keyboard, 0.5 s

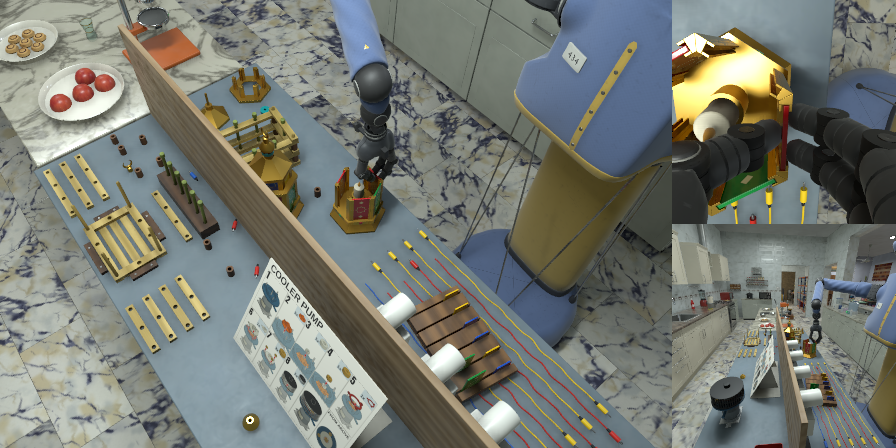R 110 1254 1020, 5 100 5, 82 -7 57, 2, tips 0 -13 177, 15 11 178, -15 12 178. Base. Camera 2202, 0 83 56, 100 0 0

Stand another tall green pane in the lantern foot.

> z12 thumb 0 -6 0 index 0 6 0 middle 0 5 0
